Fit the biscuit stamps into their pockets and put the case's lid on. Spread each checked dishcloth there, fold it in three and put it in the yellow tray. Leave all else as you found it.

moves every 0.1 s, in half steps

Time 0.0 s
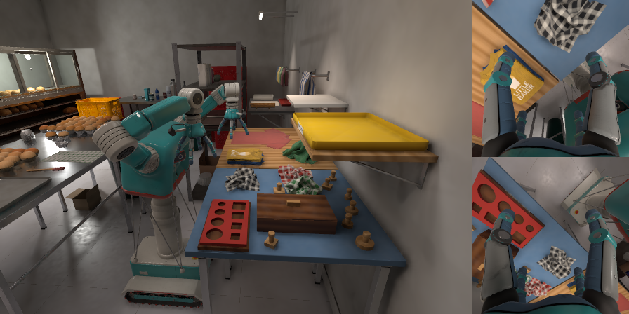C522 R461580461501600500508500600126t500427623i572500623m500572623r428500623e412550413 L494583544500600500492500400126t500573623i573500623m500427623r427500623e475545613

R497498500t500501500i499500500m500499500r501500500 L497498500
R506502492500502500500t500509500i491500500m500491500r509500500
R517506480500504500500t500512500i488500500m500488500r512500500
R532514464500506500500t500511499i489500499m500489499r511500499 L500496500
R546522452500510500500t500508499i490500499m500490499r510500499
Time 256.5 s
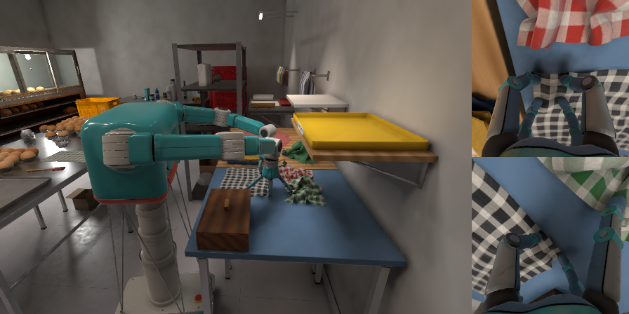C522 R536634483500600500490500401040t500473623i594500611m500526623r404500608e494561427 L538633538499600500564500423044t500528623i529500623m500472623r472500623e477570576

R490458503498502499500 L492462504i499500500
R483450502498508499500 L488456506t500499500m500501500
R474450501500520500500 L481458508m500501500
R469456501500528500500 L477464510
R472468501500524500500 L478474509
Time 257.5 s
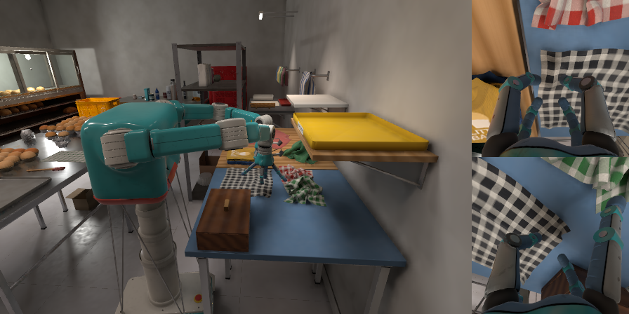C522 R529620484500600500470500405040t500473623i594500611m500526623r404500608e496549422 L532622541499600500564500423042t500528624i528500623m500472623r472500623e474564584

hold
hold
Rt500499500i502500498m500501500
Rt500491503i498500502m500509503r504500504
Rt500478504i490500507m500525504r512500509
Rt500465502i483500510m500538501r519500512
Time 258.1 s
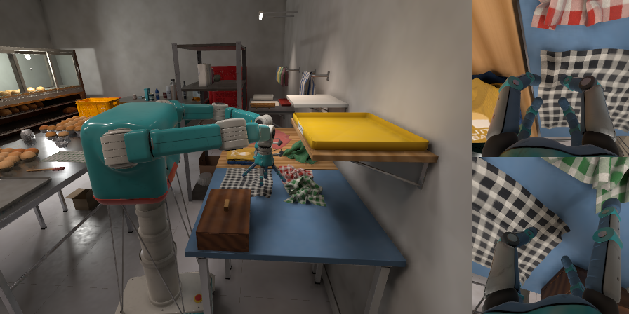C522 R529620484500600500470500405071t500458627i587500616m500542627r411500614e496549422 L532622541499600500564500423042t500528624i528500623m500472623r472500623e474564583

Rt500467498i483500509m500536497r519500511
Rt500476496m500524496
hold
hold
hold
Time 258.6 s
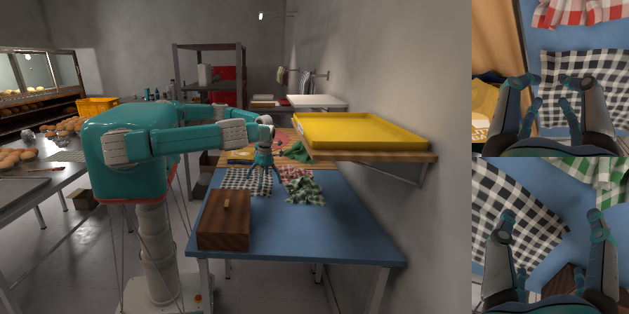C522 R529620484500600500470500405126t500428623i574500623m500572624r426500623e496549422 L532622541499600500564500423042t500528624i528500623m500472623r472500623e474564583

R497498500500502500500t500506500i493500501m500495500r507500501 Lt500499500i499500500m500501500r501500500
R494498501500506500500t500512500i487500501m500488500r513500500 L497498500
R494498501500508500500t500511499i488500500
R493498500500510500500t500509499i489500499m500491499r509500499 L494498501r501500500
R493500500500512500500t500506499i490500499m500490499r510500499 L494498501
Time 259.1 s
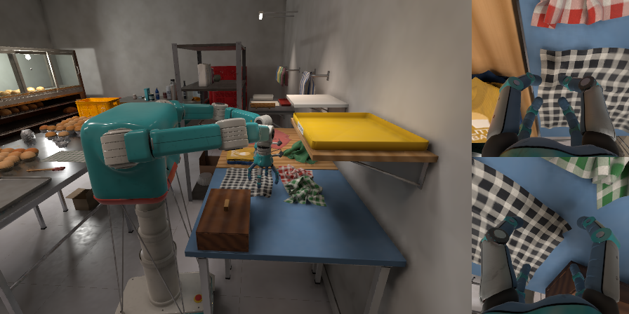C522 R528621484500600500463500407103t500442623i557500623m500558624r442500623e496549422 L532623541499600500564500423040t500527624i527500623m500473623r473500623e474564584

R493500500500512500500t500505500i489500500m500490500r511500500 L496498502
R493500500500510500500t500505500i487500500m500489500r512500500 L496498502
R492500501501510498500t500506500i487500500m500488500r512500500 L494498501
R492500501501510498500t500507500i488500500m500489500r512500500 L494498501
R493498500500512500500t500508500i488500500m500488500r512500500
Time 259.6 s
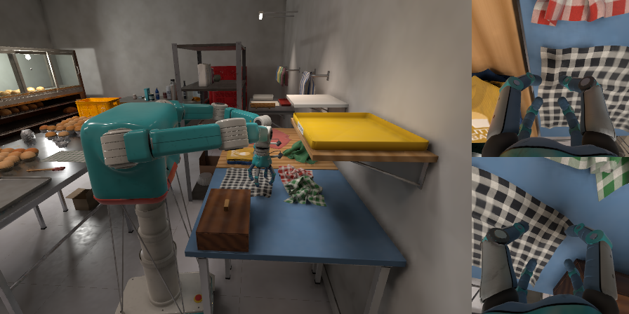C522 R526622484500600500454500411078t500451623i540500623m500542623r459500623e496549421 L531623541499600500564500423040t500527624i527500623m500473623r473500623e474564585

R493500500500512500500t500509500i488500500m500488500r512500500 L496498502
R491500498500510500500t500509500i489500500m500488500r512500500 L496498502
R490500500500510500500t500512500i495500500m500494500r505500500 L494498501
R492500501500512500500t500512500i496500500m500494500r505500500 L494498501
R493500500500512500500t500512500
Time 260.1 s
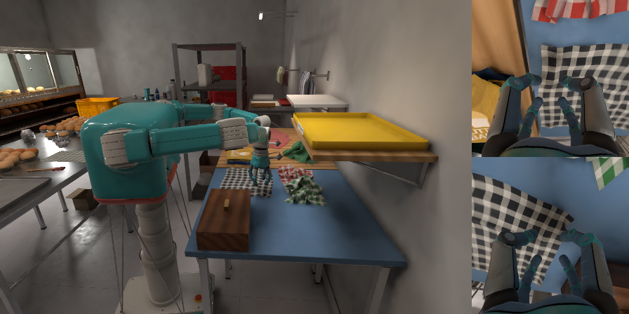C522 R525622484500600500444500417048t500468623i528500623m500529623r471500623e496549420 L530623541499600500564500423040t500527624i527500623m500473623r473500623e473564585

R493500500500510500500t500506498i487500496m500487496r513500496 L496500502
R493500500498510499500t500502500i499500500m500498500r502500500 L494500501
R492500501498512499500t500507498i491500497m500490497r509500497 L494498501501500498500
R492500501500512500500t500515495i483500492m500482492r518500492
R493498500500510500500t500500501i501500500m500501500r499500500 L494498501
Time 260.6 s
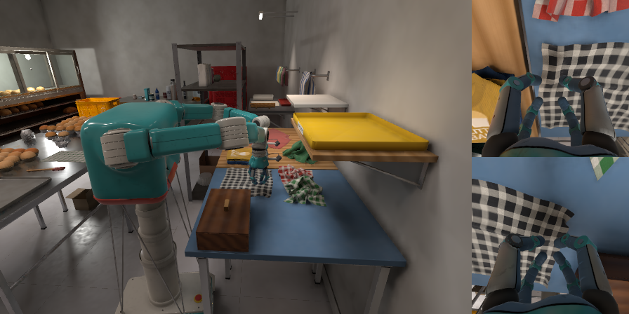C522 R523623484500600500436500423018t500482620i513500618m500513618r487500618e496548420 L529623542500600500564500423040t500527624i527500623m500473623r473500623e473564586

R493500500500510500500i510500504m500511504r490500504
R493500500500512500500m500514505 L496500502
R491500498500512500500 L496500502
R491498498500510500500
R492498501500510500500 L494498501
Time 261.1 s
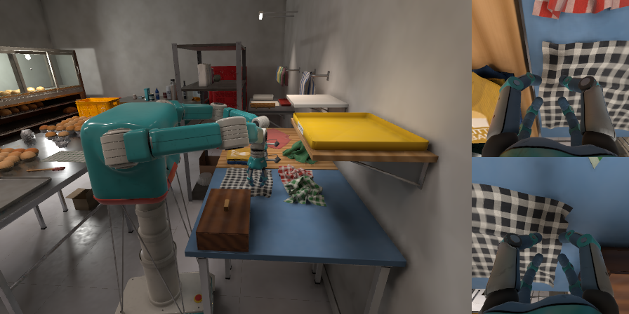C522 R521624484500600500428500430039t500474623i526500623m500526623r474500623e496548420 L529624542500600500564500423040t500527624i527500623m500473623r473500623e472565587

R493500500500512500500r499500500
R493500500500512500500 L496498502
R493500500500510500500 L496498502
R494500501500508500500
R494498501501506498500 L496498499
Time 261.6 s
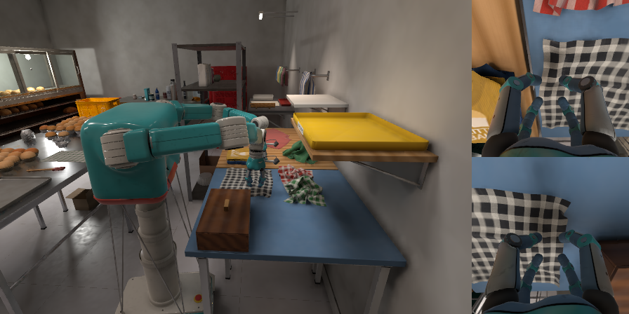C522 R520624484500600500422500437040t500474623i526500623m500527623r473500623e496548420 L528624542500600500564500423040t500527624i527500623m500473623r473500623e472565587

hold
R498496499500502500500
hold
hold
R497508500 L496504499498502499500
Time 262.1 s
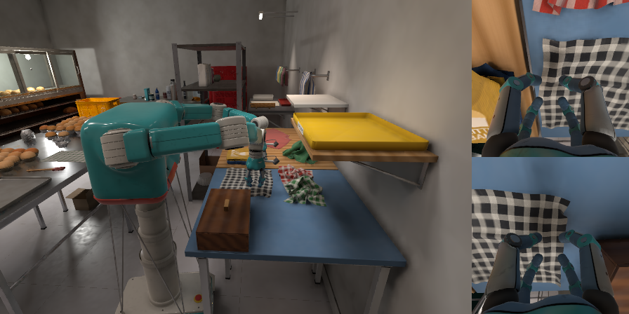C522 R520625484500600500421500438040t500474623i526500623m500527623r473500623e496548420 L528625542500600500563500423040t500527624i527500623m500473623r473500623e471565587

R496520499 L493516500498504499500
R493530500 L488528499500506500500
R493536500500502500500 L486534495500506500500
R494534501 L488530496500506500500
R496522499 L491518498
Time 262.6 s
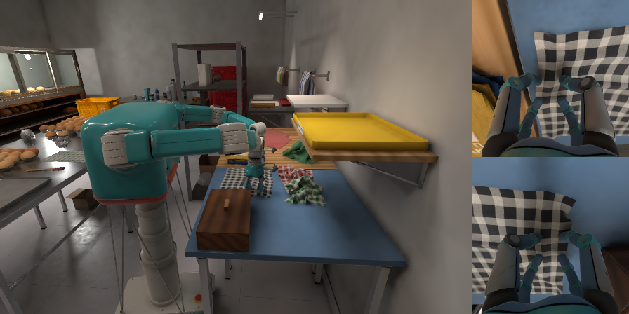C522 R519634484500600500421500439040t500474623i526500623m500527623r473500623e496553421 L525633542500600500559500420040t500527624i527500623m500473623r473500623e470569588

R496510499 L493508500500502500500
hold
R498498499
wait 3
R499498502 L498500499
R499502502 L498502499
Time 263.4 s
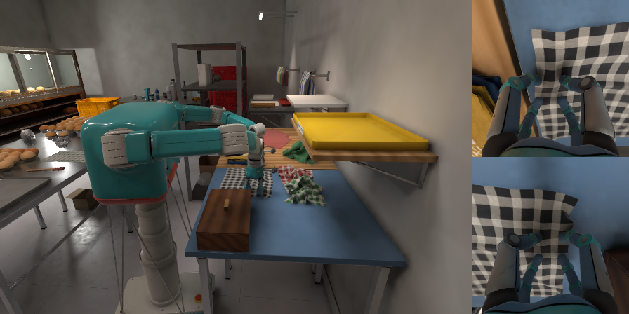C522 R519635484500600500421500439040t500474623i526500623m500527623r473500623e496554421 L525634542500600500559500419040t500527624i527500623m500473623r473500623e470569588

R497504500 L497504500
R498504499 L499506502
R498506499 L500506500
L498506499
hold
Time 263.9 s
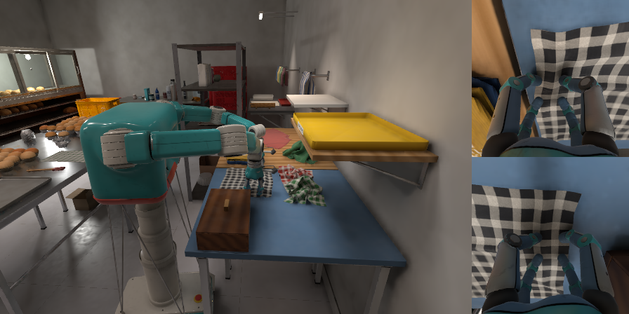C522 R518635484500600500421500439039t500474623i527500623m500526623r473500623e496554421 L525635542501600500559499419040t500526623i526500623m500473623r473500623e470570588

Ri501500500
hold
Li501500500
Lt500501499
Rt500505500i496500500m500495500r505500500 Lt500495499i496500500m500504500r505500500
R499506502 L497506498t500495500
R499506504t500505500r505500500 L498506496
Rt500505500i496500500m500496500r505500500 L498504496t500496500i496500500m500504500r505500500
R498504503t500504500m500496500r505500500 L498504496t500496500r504500500
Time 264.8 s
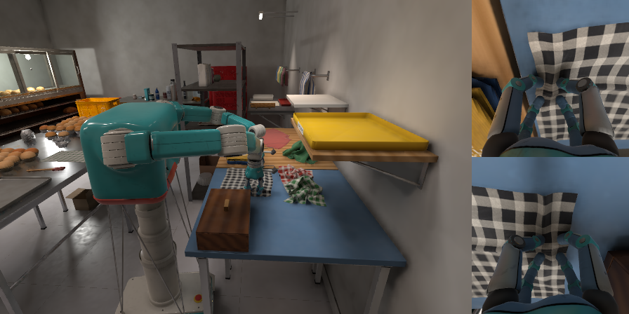C522 R519635485500600500421500439028t500480623i522500623m500522623r479500623e496555422 L525635541501600500559500419031t500521623i522500623m500477623r478500623e470570588

R498504503t500504500i496500500m500496500 L496506495t500496500i496500500m500504500r504500500
R499506504t500504500m500496500r505500500 L496506495t500496501i497500501m500504501r504500501
R499506504t500504500i496500500m500496500 L496504495t500496501i497500501r504500501
R498504503t500504500m500496500r504500500 L496506495t500496500i496500500m500504500r504500500
R499504504t500504500i497500500m500496500r505500500 L499506494t500495500i495500500m500505500r506500500
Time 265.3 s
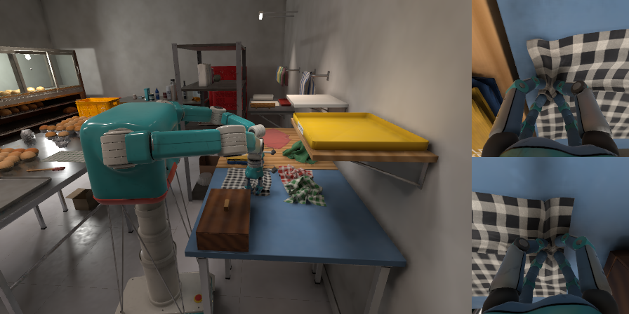C522 R519635486500600500421500439017t500486623i518500622m500516623r484500623e496555423 L525635540501600500559500419019t500514623i518500623m500483623r485500623e471570587

R499506504t500504500i497500500m500496500 L499506494t500495500i495500500m500505500r505500500
R499506504t500504500i497500500m500496500r505500500 L496506495t500495500i496500500m500504500r505500500
Rt500504500i497500501m500496500r500500499 Lt500495500i495500500m500505500r505500500
Rt500505500i496500501m500495500r499500500 Lt500495500i495500500m500505500r505500500
R498504499t500505500i496500500m500495500r499500500 Lt500499500i494500500m500505500r506500500
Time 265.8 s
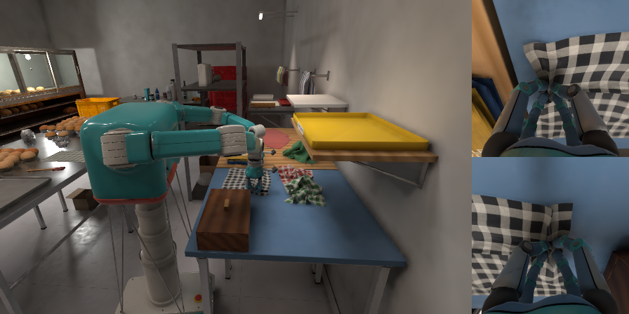C522 R519635487500600500421500439007t500491623i514500623m500512623r486500623e496555423 L525634539501600500559499419008t500509624i514500624m500488624r490500624e471570587

R497506500t500505500i495500500m500495500 Li498500499m500507499r502500499
Rt500500499i494500500m500494500 L497508500m500508499
Rt500500499m500499499 Lt500492496i489500495m500510495r511500494
Rt500509496i490500495m500490495r509500496 Lt500480488i473500483m500525482r528500482
Rt500521487i474500482m500475482r525500484 Lt500471477i462500467m500536466r539500465
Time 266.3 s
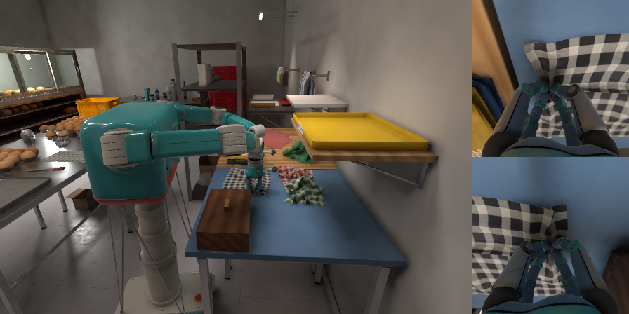C522 R519635487500600500421500439004t500492624i512500624m500509624r486500623e496555424 L525634539501600500559500419005t500509624i510500623m500491624r491500624e471570587

Rt500530477i463500466m500463466r536500470 Lt500469474i461500462m500539460r541500459
Rt500531473i461500461m500461461r537500466
Rm500462461r535500467 Lm500538461
Ri462500462m500462462
Rr533500468
hold
R498506496 L499504502
R498502496 L499500502
R498494496 L499492502
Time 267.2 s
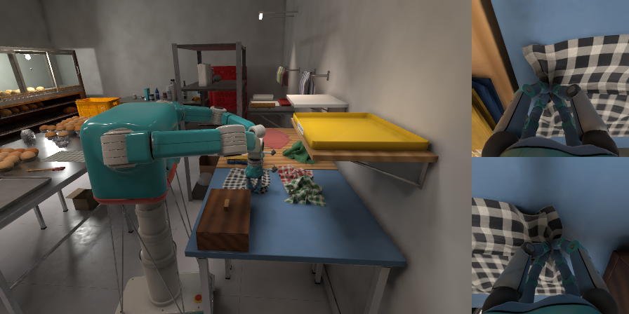C522 R519635487500600501421501439001t500494623i510500623m500508623r492500620e496555423 L525635539500600500559499419003t500508623i508500622m500492623r492500623e471570587

R497480498497498500500r532500469 L497478500
R497468498 L497466500500498500500
R495462496 L494462501
R495462496 L496464499502498501500
R497462498500498500500 L497462500
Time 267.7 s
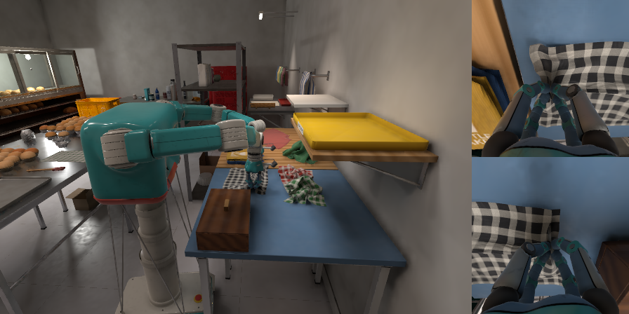C522 R518628487500600500421500438002t500494623i510500623m500508623r492500620e496550422 L524627539500600500560500420003t500508623i508500622m500492623r492500623e471566588

R495462496 L496462499500498500500
R494464495 L494462498500496500500
R495462496 L496462499
R495462496 L496462499
R495462496499498502500 L496462499500498500500
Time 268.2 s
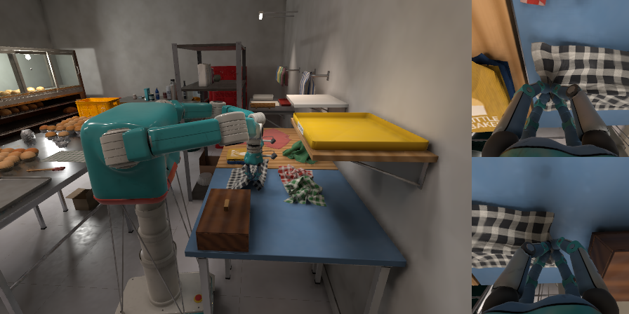C522 R517618486500600500422500438002t500494623i510500623m500508623r492500620e496544420 L523618538499600500562500421003t500508623i508500622m500492623r492500623e471562588

R495462496 L496462499
R496464495 L496462499500498500500
R498464496 L496462499
R498462496 L498462499
R501462496 L503464500
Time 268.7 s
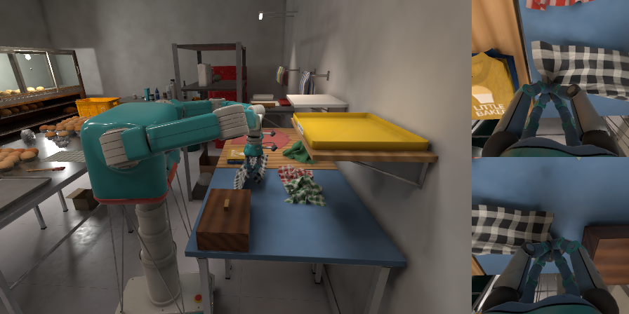C522 R517609485499600500422499437002t500494623i510500623m500508623r492500620e496539418 L522608537500600500563500422003t500508623i508500622m500492623r492500623e471557589

R504462495 L506462499
R506464495 L506462499
R506464495 L507464498
R506462495 L508464499
R509462494 L508462499
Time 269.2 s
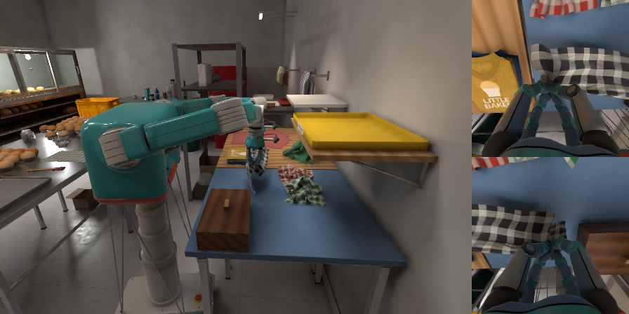C522 R519599484499600500422499437002t500494623i510500623m500508623r492500620e495534417 L524599537499600499563500422003t500508623i508500622m500492623r492500623e473553587

R509464494 L508462499
R506464495 L508464499
R506470495 L506470499
R505476496 L506476499501498498500
R502486497 L503486500
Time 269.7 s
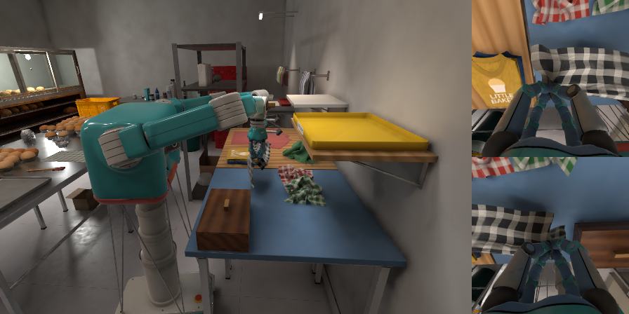C522 R521591484499600500422499437002t500494623i510500623m500508623r492500620e494531417 L527591536500600499563500422003t500508623i508500622m500492623r492500623e474549585

hold
hold
hold
hold
hold
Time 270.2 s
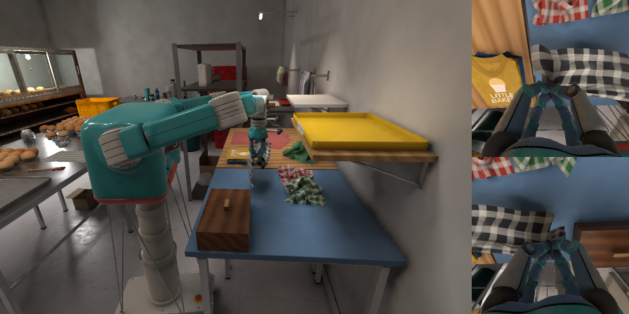C522 R521591484499600500422499437002t500494623i510500623m500508623r492500620e494531417 L527590536500600500563500422003t500508623i508500622m500492623r492500623e474548585

hold
hold
hold
hold
hold
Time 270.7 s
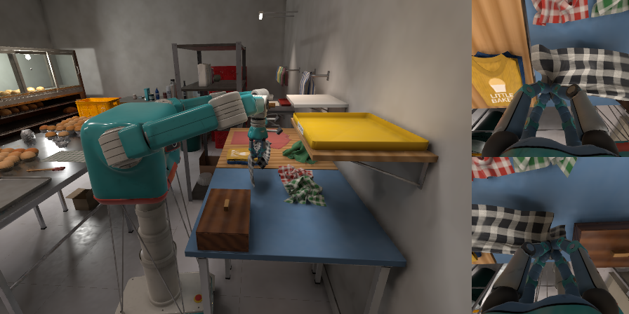C522 R521591484499600500422499437002t500494623i510500623m500508623r492500620e494531417 L527590536500600500563500422003t500508623i508500622m500492623r492500623e474548585

hold
hold
R497500498500498503500 L498500503501500506500
R496502499501498508500 L495502504502500511500
R496506499502500517500 L493506502502500517500
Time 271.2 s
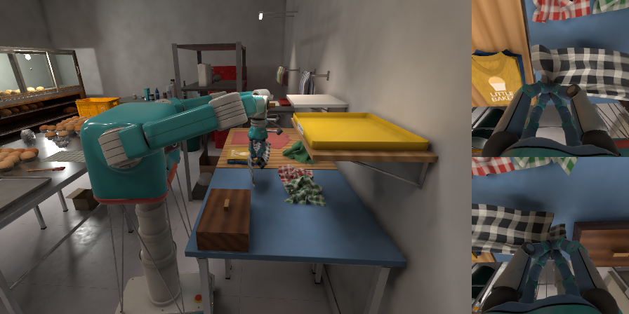C522 R521591484496600500423497436002t500494623i510500623m500508623r492500620e494531417 L526590536496600500563502422003t500508623i508500622m500492623r492500623e475549584

R493508500501500521500 L493508502503500520500e513494480
R493510500501500521500e501514508 L492510501503500522500e513484477
R491510498501500521500e503524510 L492510501505500524500r540500460e512484474
R490510500503500522500 L492510501503500522500
R492510501502500524500 L492510501503500522500
